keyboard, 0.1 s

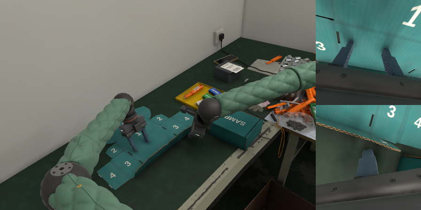R 68 760 799, -32 89 33, 29 -23 93, 0. L -158 790 798, 24 94 -24, 71 0 70, 61. Base. Camera 1557, -6 59 81, 99 10 0

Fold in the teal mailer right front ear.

R> d1 f7 w7 k1 e1 B 0 0 0.1
